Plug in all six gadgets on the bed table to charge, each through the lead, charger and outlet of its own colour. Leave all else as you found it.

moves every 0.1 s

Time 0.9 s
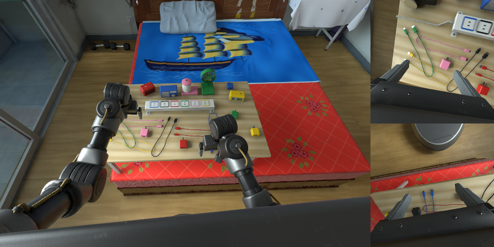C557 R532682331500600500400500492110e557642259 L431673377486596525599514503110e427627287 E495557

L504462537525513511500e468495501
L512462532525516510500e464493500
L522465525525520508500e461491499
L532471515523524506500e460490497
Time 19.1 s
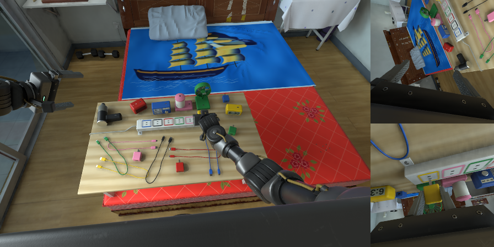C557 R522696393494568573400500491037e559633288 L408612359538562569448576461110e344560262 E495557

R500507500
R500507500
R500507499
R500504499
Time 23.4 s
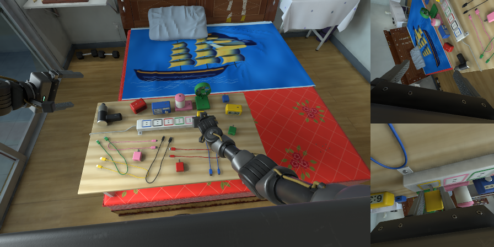C557 R522701395494567574400500492037e555631292 L408611360538562569448576461110e344560263 E495557

R501513499
hold
hold
hold
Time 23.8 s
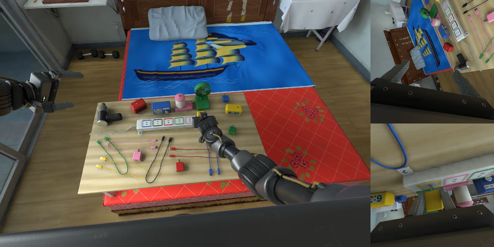C557 R522701395494566574400500492037e555631292 L408611360538562569448576461110e344560263 E495557

hold
R501507499
R500501499497500499510
R500500499498500500504
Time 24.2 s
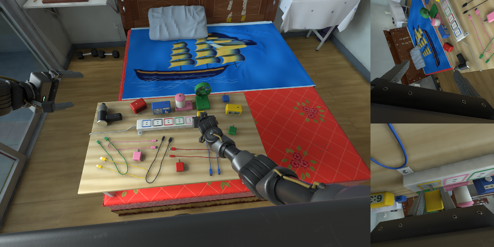C557 R522701394494568574400500492040e555632290 L408612360538562569448576461110e344560262 E495557

R500499500499500500500
hold
R500497499
hold
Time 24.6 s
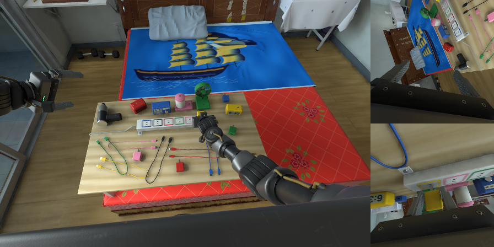C557 R522701394494568573400500492041e555632290 L408611360538562569448576461110e344560262 E495557

R500500501500500500485
hold
hold
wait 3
R500504499
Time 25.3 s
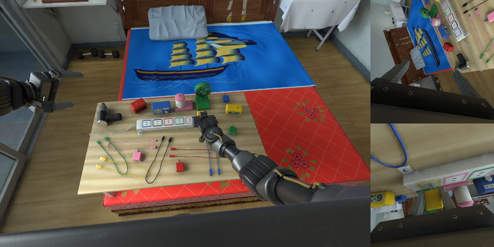C557 R522701394494568573400500492037e555632290 L408611360538562569448576461110e344560262 E495557

R500508500
R500511500
R501514500
hold
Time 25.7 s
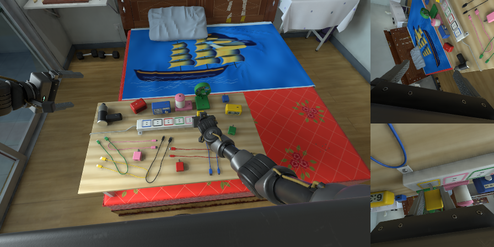C557 R521701396494566575400500492037e554631293 L408611360538561569448576461110e344560264 E495557

hold
hold
hold
hold
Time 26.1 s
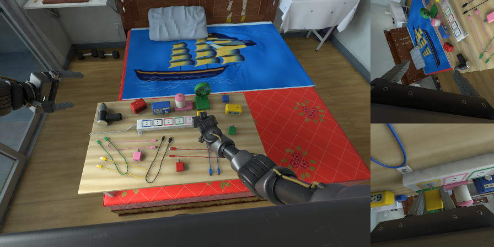C557 R521701395494566575400500492037e554631292 L408611360538562569448576461110e344560263 E495557

R501506500498500500500
R500499500500500500500e508502498
R501495499e509503496
R501493499
